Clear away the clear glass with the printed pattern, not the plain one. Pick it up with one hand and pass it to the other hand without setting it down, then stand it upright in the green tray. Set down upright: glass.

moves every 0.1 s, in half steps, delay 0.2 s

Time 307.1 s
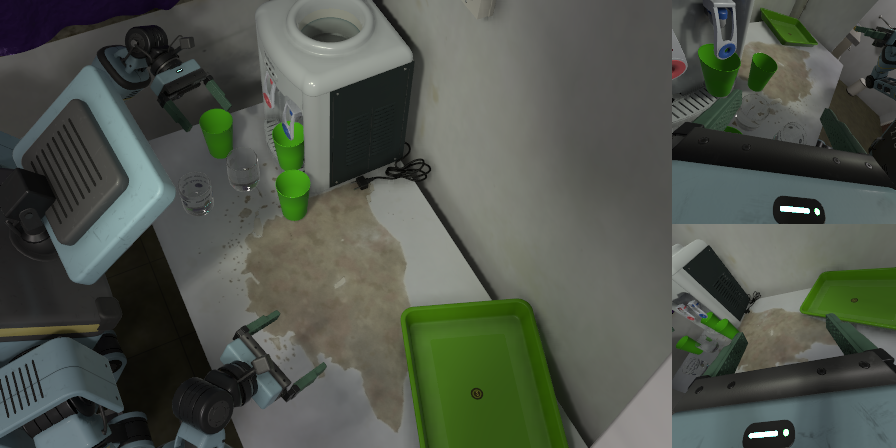C556 R484814398564538567567516427110e433847309 L431830537564539434440472425110e342860553

hold
L495500491503496504500
L488500480509492511500
L482500470514488518500
L478502463517482522500
L475504461519480525500
L473504460521480527500
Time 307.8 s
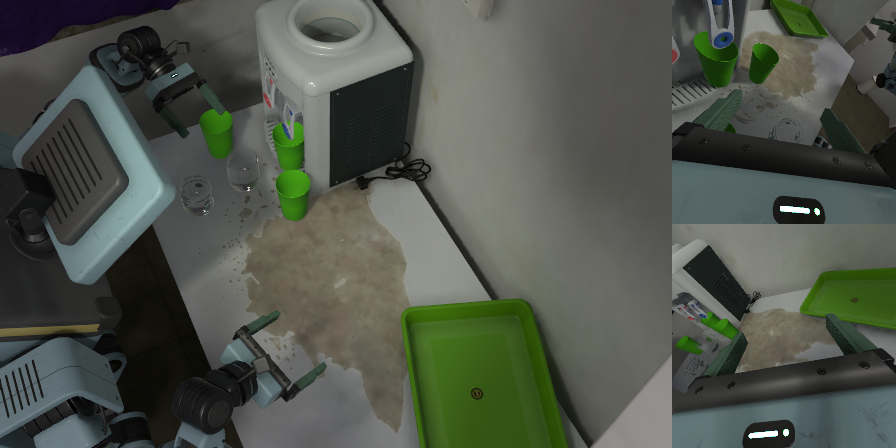C556 R484814398564538567567516427110e433847309 L428830533564550442448472419110e339857555

L471506460521480527500
L471508460521480527500
L470514462521480527500
L472520462521482527500
L476528469519482527500e527456511
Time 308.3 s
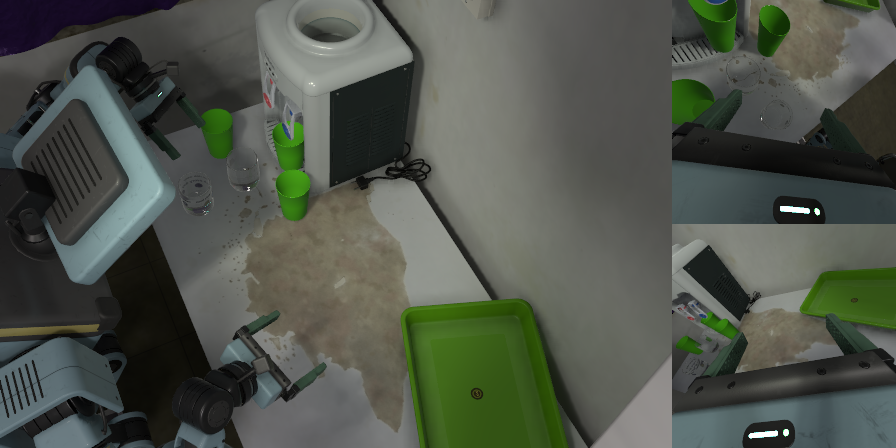C556 R484814398564538567567516427110e433847309 L420832521557576468473481406110e338844561

L479538473519480527500e521450513
L486546482521480527500e525452509
L495552489521480527500e536460504
L502552496515484524500e532472500
L508548499510490515500e520484498
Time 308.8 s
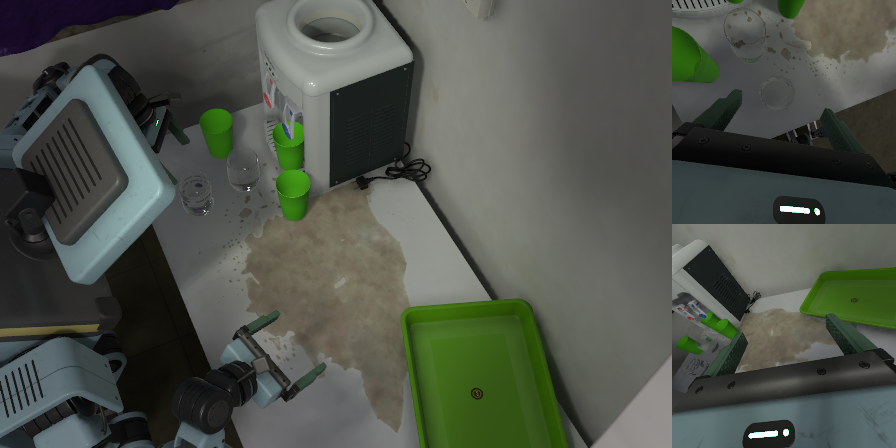C556 R484814398564538567567516427110e433847309 L416842515541591491492494401110e344835563

L506534501505494509500e508490499
L502516500
L500502500500500500500
hold
hold
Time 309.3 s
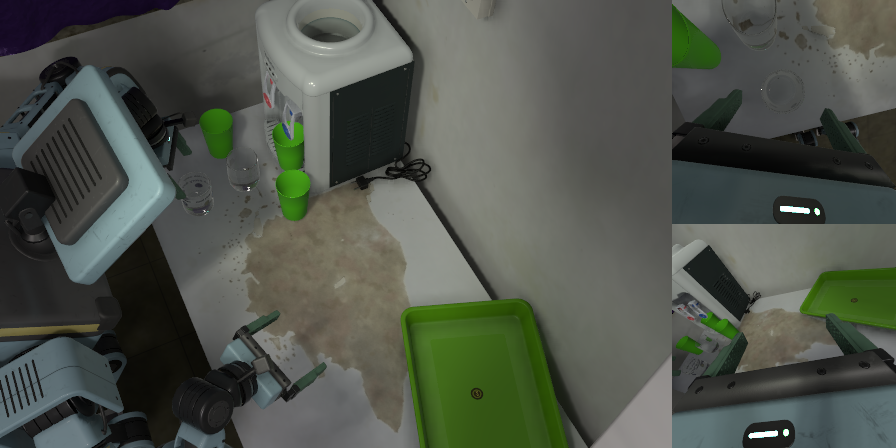C556 R484814398564538567567516427110e433847309 L417850515532595500500500400110e349831563

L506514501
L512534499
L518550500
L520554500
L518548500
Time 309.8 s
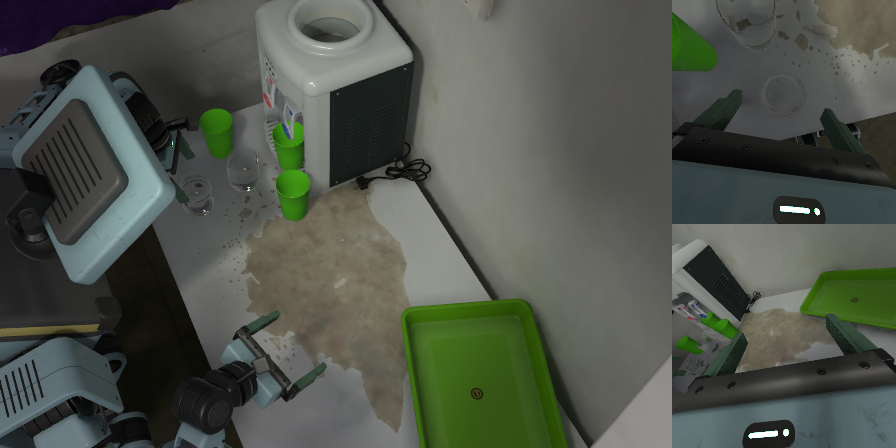C556 R484814398564538567567516427110e433847309 L418855514532595500500500400110e348832563

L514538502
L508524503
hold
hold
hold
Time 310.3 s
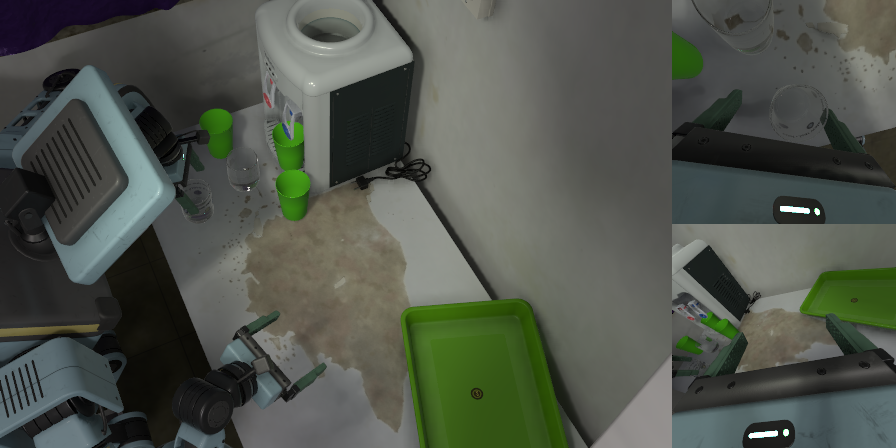C556 R484814398564538567567516427110e433847309 L422865515532595499500499400110e348838562

L500500484
L500500468502500500460
L501500474502500500460
L501500492500500500460
L500502502500500500460
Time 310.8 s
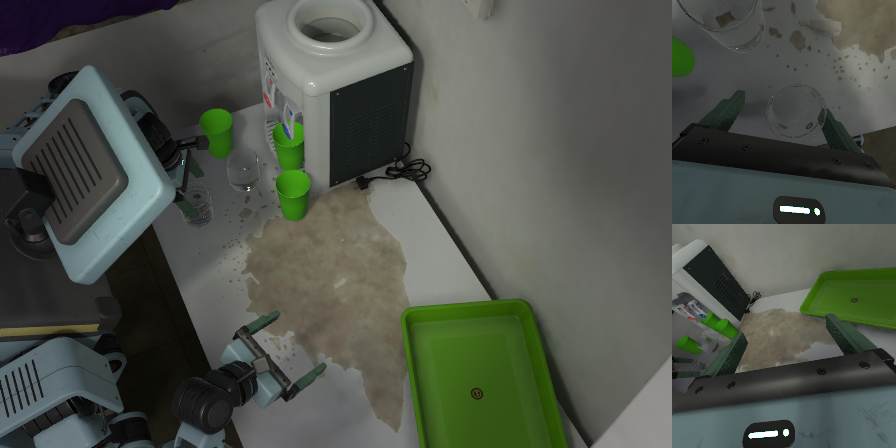C556 R484814398564538567567516427110e433847309 L422865510532595500500500400095e351839561

L500504504500500500460
L500502502500500500490
R501502504500498500500 L500500502500500500490
R505510521498492500500 L500480502500502502490
R509520537498482498500 L502456498500504500500
R512526548497472496500 L513434492500514500500
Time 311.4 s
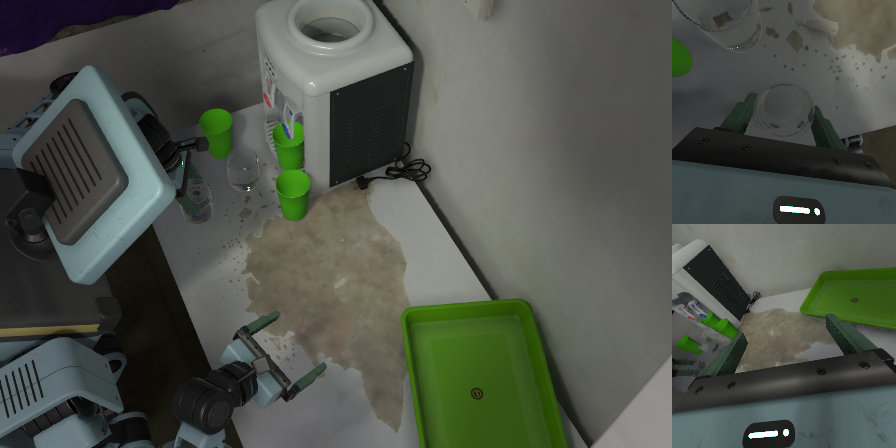C556 R484814399563538568568516428110e434847309 L422864510532595500499500400072e352838560

R513530554497466496500 L525424481500526500500e545452497
R513532558497462496500 L546430469500532500500e560444491
R511532558497462496500 L564444458500536498500e573458479
R511532556497462496500 L573460451500536500500
R511532556497462496500 L577468449500536500500
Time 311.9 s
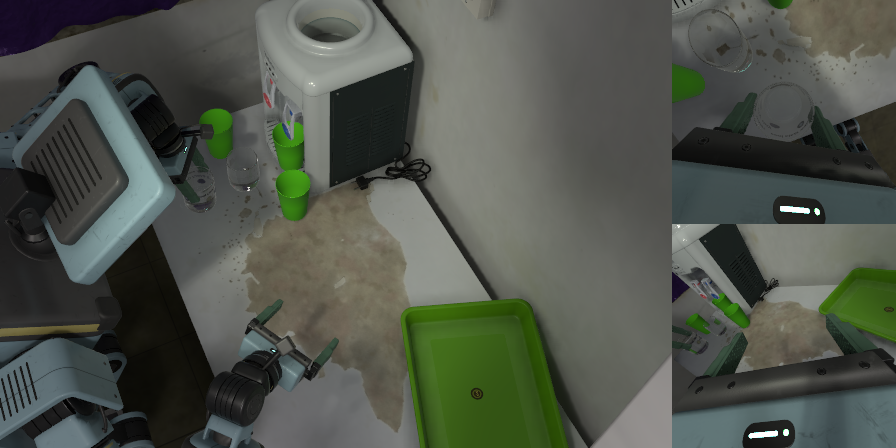C556 R487821412545538580584512447110e437849313 L428849506531595494483500401072e362829560

R511530556497462496500 L577476449500536498500
R509532556497462496500 L577478449500536498500
R509532556497462494500 L579482449500536498500
R509532554495462493500 L579486447498536498500
R509530554495462495500 L579488447498536498500
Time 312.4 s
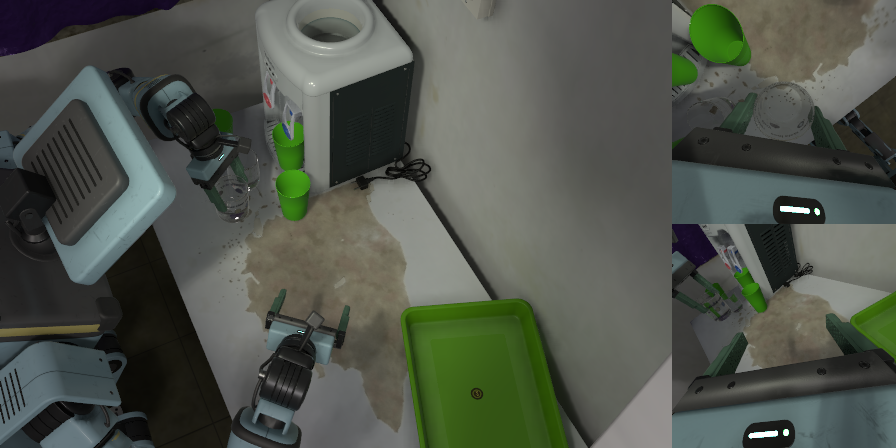C556 R490831428513540591598507483110e448855330 L450840492527595484448500415072e386823545

R509530554497464496500 L579488447500536498500
R507532553497464496500 L579490449500536498500
R507532553495462495500 L579492449500536498500
R505528555495462495500 L581490450500536498500
R503526555497466494500 L579490451500534498500
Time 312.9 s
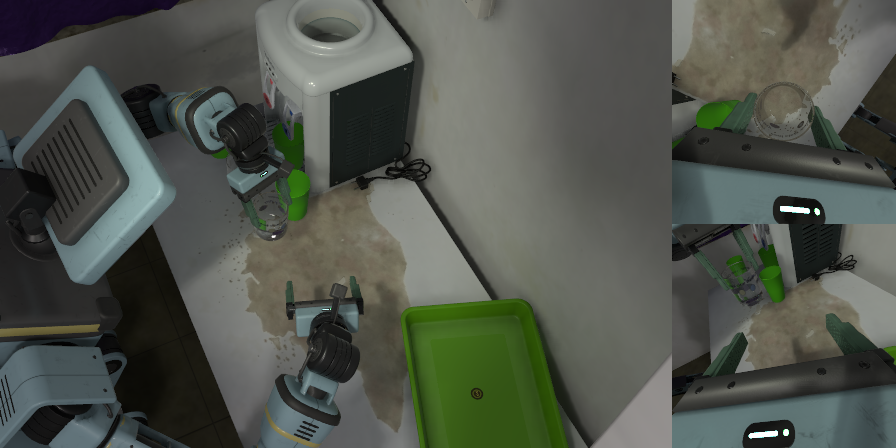C556 R493839443483544588598503518110e456854350 L471838478520595475422500437072e403817527

R500524550499474496500 L565492460500526498500
R499518544498482498500 L548494470500518498500
R499510526 L526496485
hold
R500500500 L502498502500500500500
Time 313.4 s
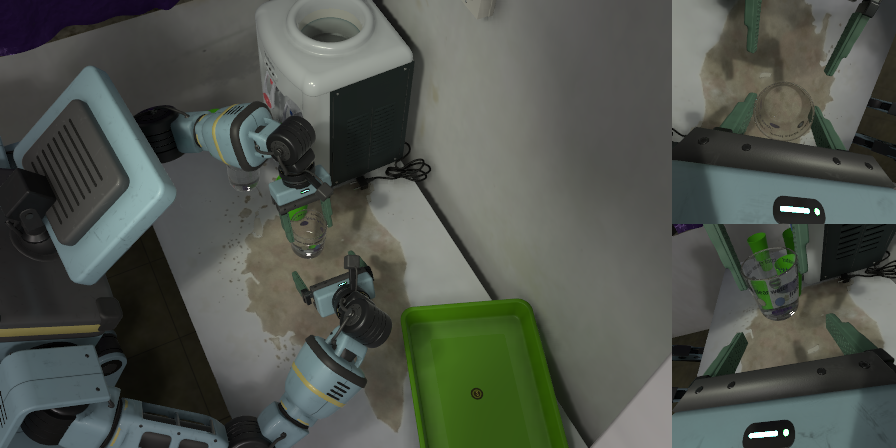C556 R493845456463546580591500542110e461851365 L488836467513595471409500458072e411809506

hold
hold
R491500523
R480500546
R475500559
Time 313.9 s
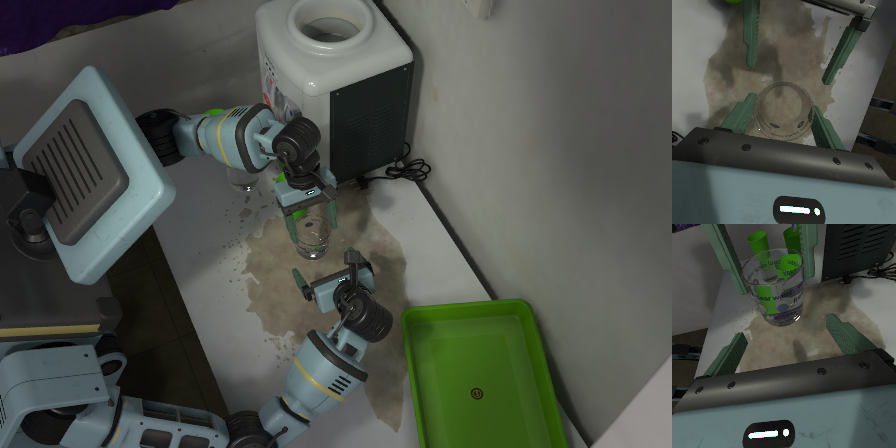C556 R493845456463547580591500542110e461851365 L488836467513595471409500459072e412808506

R477498558
R480500548
R486500534
R492500519
hold
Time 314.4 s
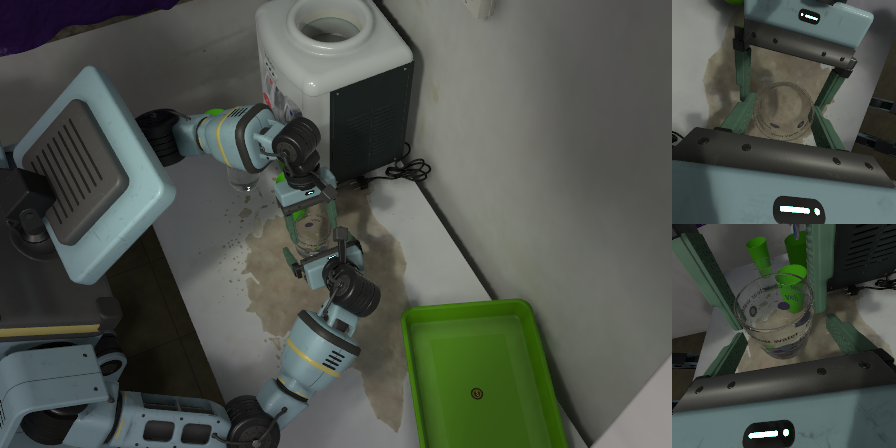C556 R487845471463547580591500542110e460851374 L488836467513595471409500459072e412808506

hold
R500500500500500500460
R500500500498500500460
R500500500498500500460
R500500500500500500460
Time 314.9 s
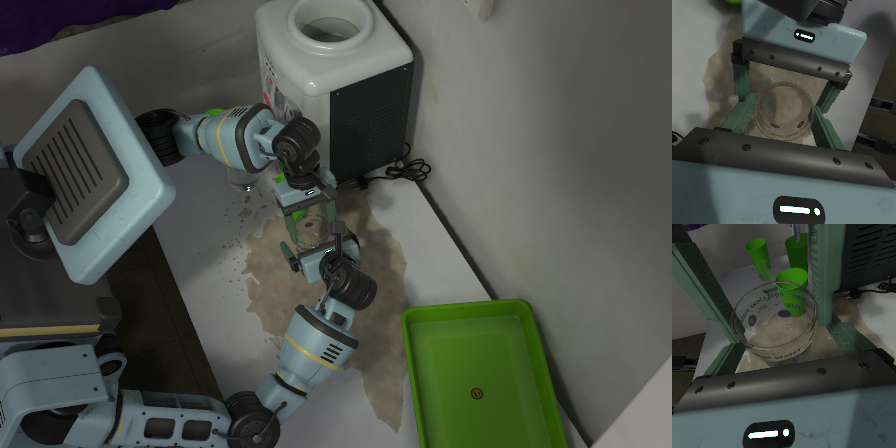C556 R486845472463547580591500542100e461851375 L488836467513595471409500459072e412808506

R500500500500500500472
hold
hold
hold
L498500498500500500514
hold
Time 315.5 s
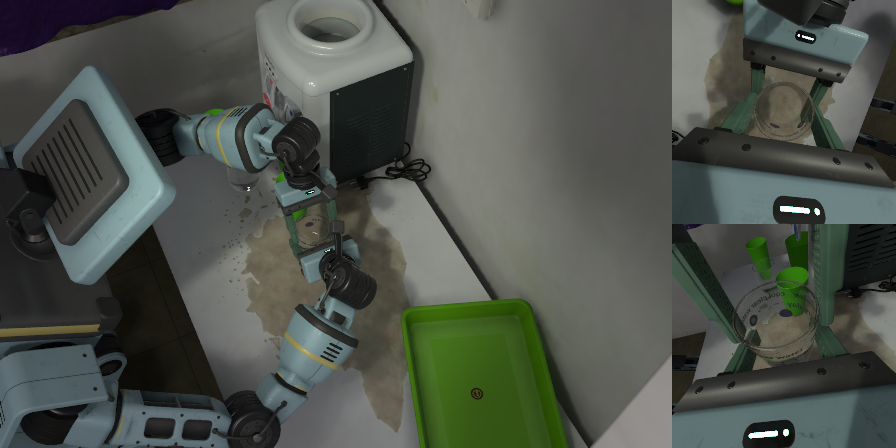C556 R486845472463548580591500542070e461851375 L488836467514595471409501458072e411808506

hold
hold
R508498487 L497490506500500502524
R521498464502502500500e498504480 L492470513
R541498443502512500500e496506463 L487452527
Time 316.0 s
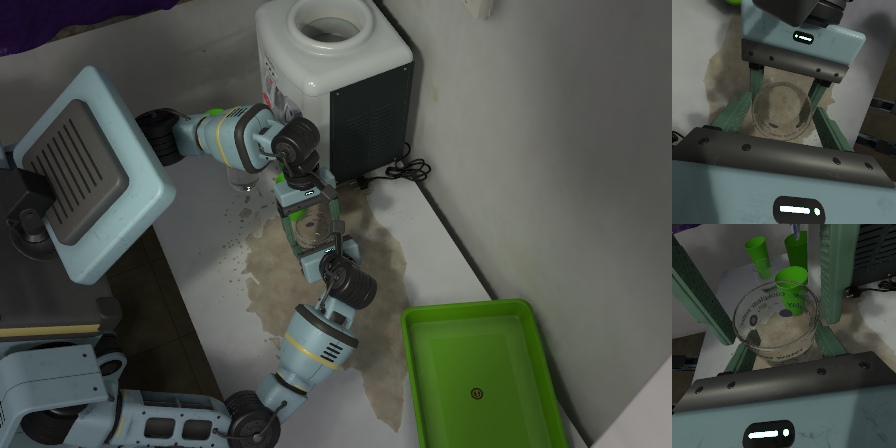C556 R487846471463548580591500542070e461851375 L488835467513595471409500458100e411808506

R562500435500524500500 L478442544
R576502439500532500500 L476448549
R581502446500536500500 L480464544
R585502448500538500500 L486480529
R589498449500538500500 L494492513
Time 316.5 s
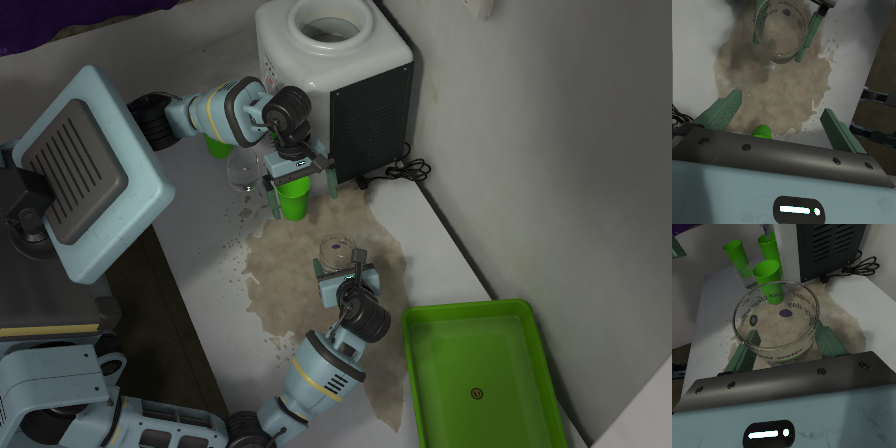C556 R503846456482547586598500521070e460851363 L483823477513595471409500458110e408802513

R589500451500538500500
R589500451500538500500 L500500500
R587500450500538500500
R589500449500540498500
R587502450500538498500
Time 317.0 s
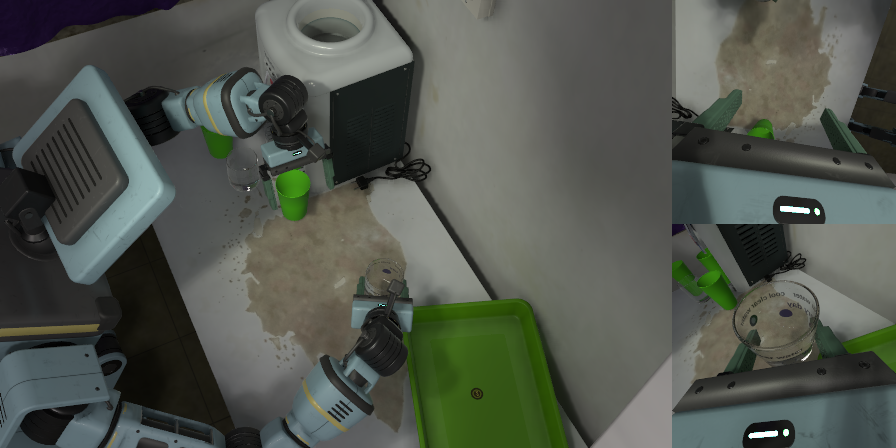C556 R525846444509547588599501489070e460849357 L483822479513595471409500458110e408802514

R587502450500538500500
R589502449500538500500
R587502448500538500500
R587508448500538500500
R585514448500538500500
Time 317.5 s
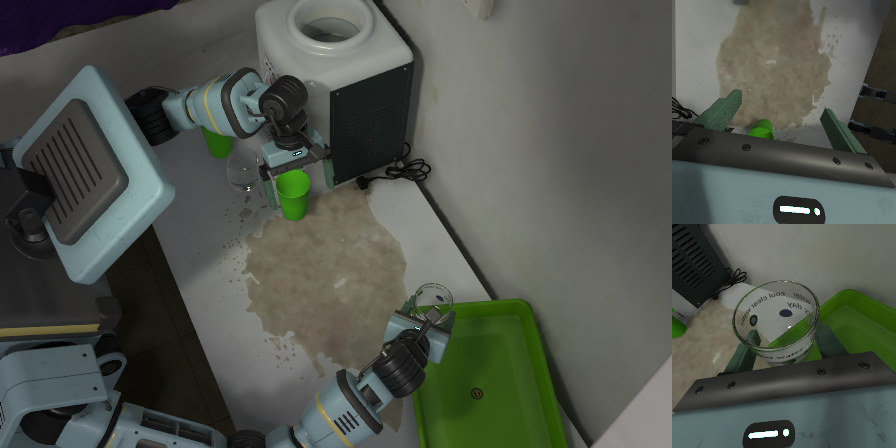C556 R549847430539547579589500455070e461846355 L483822479513595471409500458110e408802514

R583524450500538500500
R581534452500540500500
R572548457500540500500
R559562463500538500500
R542572473500530500500
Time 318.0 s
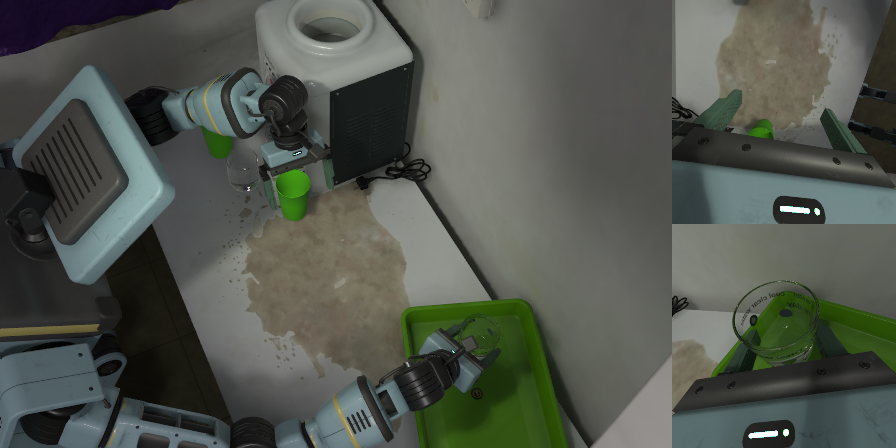C556 R571853416564547560568500427070e464841359 L483822479513595471409500458110e408802514

R526572485498520500500
R513560494498510500500
R504546499500504500500
R500532500
R498524502
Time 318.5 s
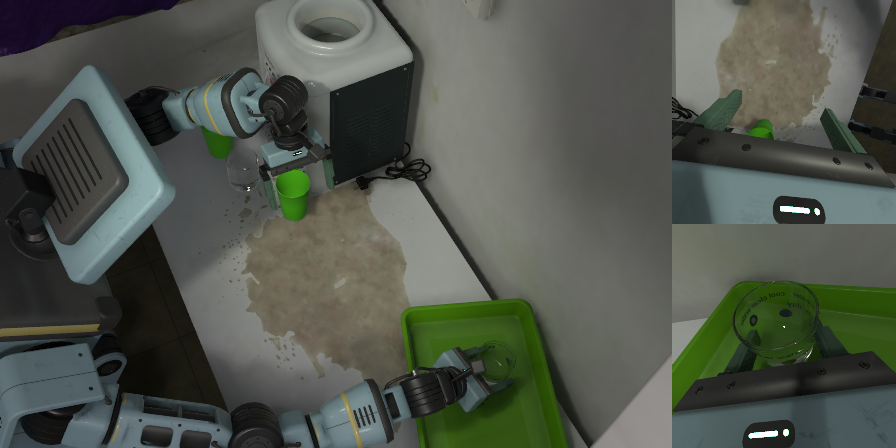C556 R580871411575547546552500415070e464843367 L483822479513595471409500458110e408802514

R500514500
R500506500
hold
hold
R498504500500500500518
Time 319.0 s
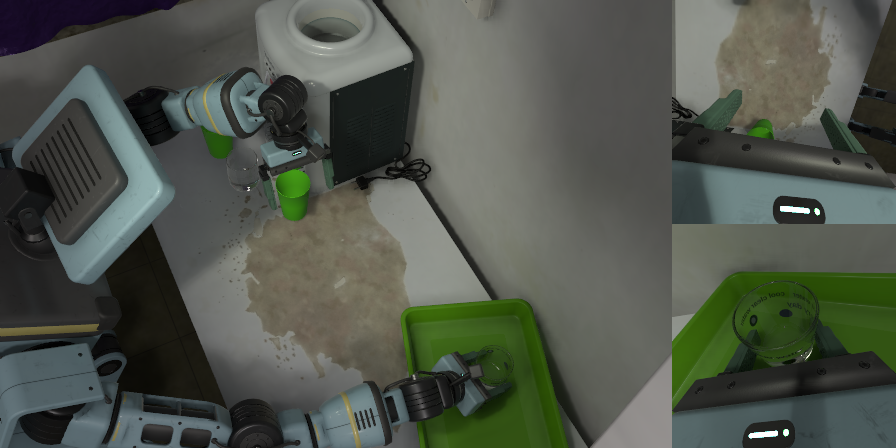C556 R580874411575547546552500415070e464843368 L482822479513595471409500458110e408802514

hold
R500502500
hold
R494490497500500500522
R481474488e489524460
R467454476e482532435
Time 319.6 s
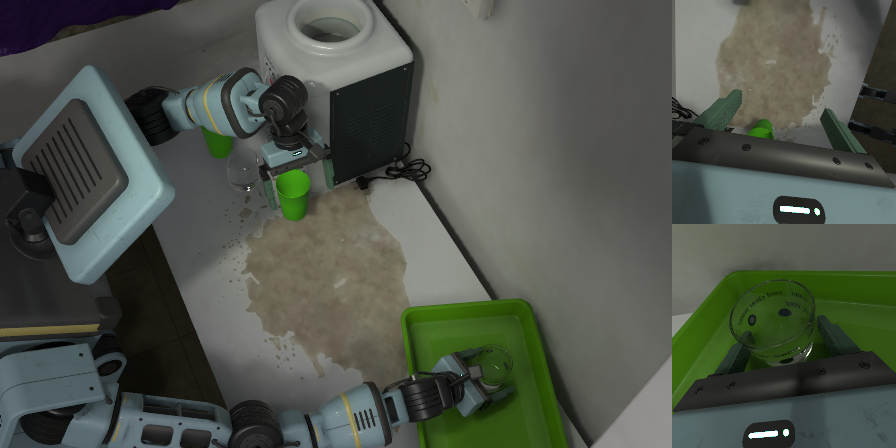C556 R580874411576547546552500415095e463844366 L483822479513595471409500458110e408802514

R457438473
R453426472
R455422474
R464430479
R476446485
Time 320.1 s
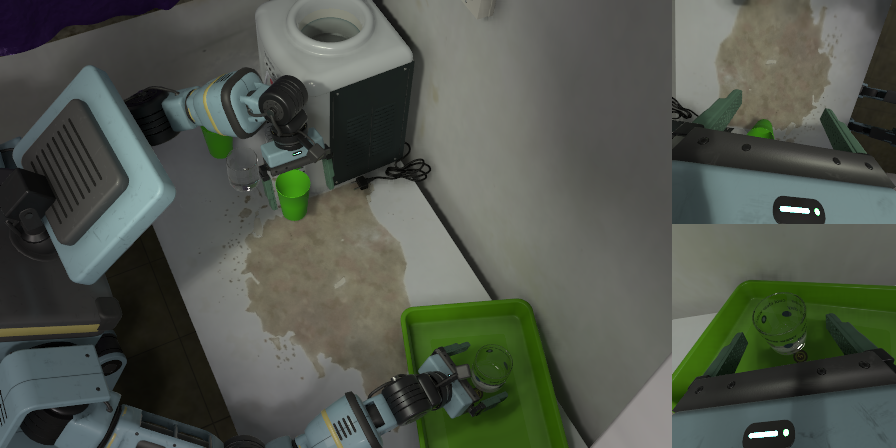C556 R571862405576547545552499414110e459849352 L483822479513595471409500458110e408802514

R485464490
R492484497
hold
hold
hold
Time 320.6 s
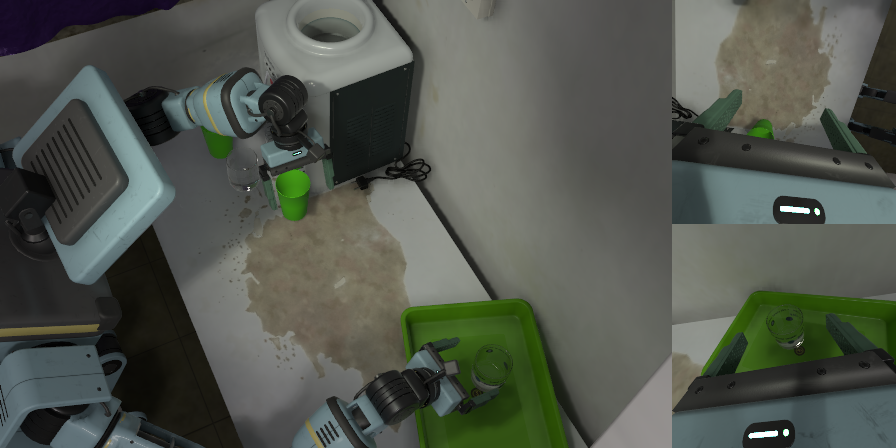C556 R565849402576547546552500414110e458847344 L483822479513595471409500458110e408802514

R500500500
hold
hold
hold
hold
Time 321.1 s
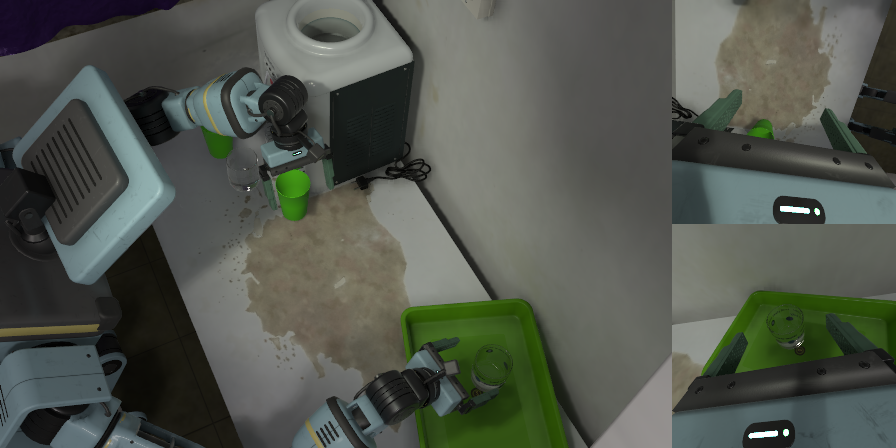C556 R565849402575547546552500415110e458847344 L483822479513595471409500458110e408802514

hold
hold
